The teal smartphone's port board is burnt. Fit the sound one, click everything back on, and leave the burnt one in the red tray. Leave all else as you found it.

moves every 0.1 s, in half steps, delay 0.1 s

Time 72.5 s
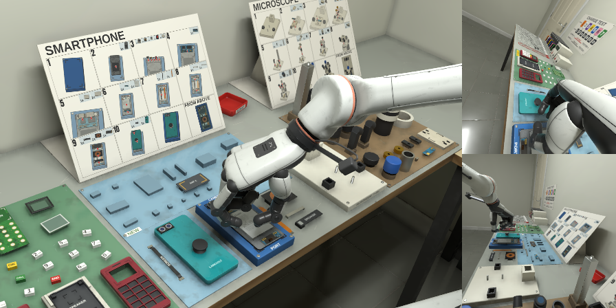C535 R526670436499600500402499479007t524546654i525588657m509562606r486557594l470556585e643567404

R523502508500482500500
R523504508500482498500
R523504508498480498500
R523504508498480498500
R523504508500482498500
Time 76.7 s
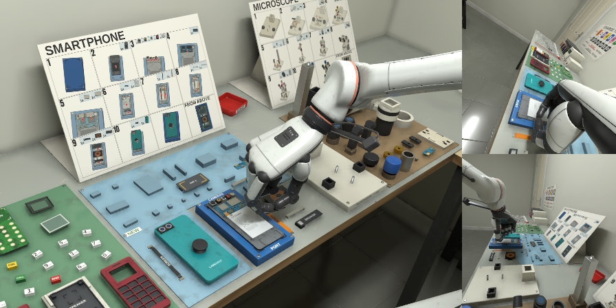C535 R539674457501600504408502461000t524554655i526577657m509562596r486559586l469557578e638568410

R509492602508530499500l501500499
R507492602508532501500m500501499r500501499
R505492602510532501500
R504492600510530499500m500500498r500501498l500501499
R503492600510530499500
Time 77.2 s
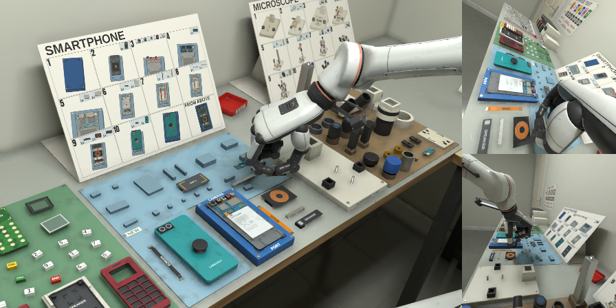C535 R541672485503600508401503490000t524554655i526577657m509563595r486559585l470557577e635569415

R503494602508532499500
R503494600508530499500
R501494602510530501500
R499494603510532501500
R499494603510532499500
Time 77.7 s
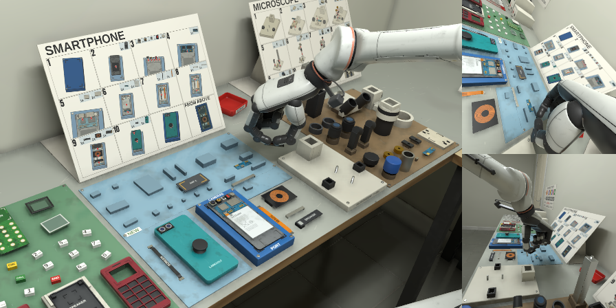C535 R542671512507599511402504519000t524554655i526577657m509562594r486560584l469558576e629571425

R495494601510530499500
R490496600510530501500
R489498602510532501500
R482500592510532499500
R473502583510530499500
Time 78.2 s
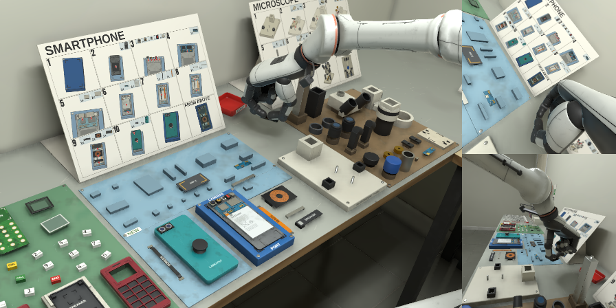C535 R540670540511598514412503547000t524554655i526577657m509562594r486560584l469558576e621578438

R457508571508518499500
R447512566
R437518567
R431520572
R435522567
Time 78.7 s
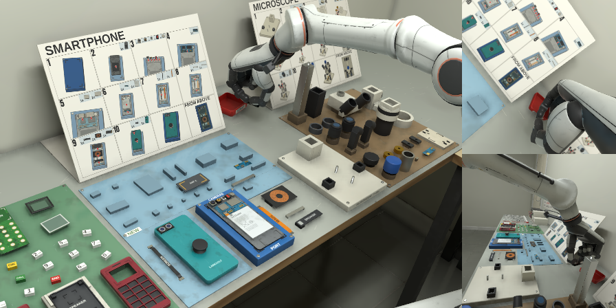C535 R529673561514598515420503560000t524554655i526577657m509562594r486560584l469558576e609591453

R446520556
R462516540
R476514525
hold
hold
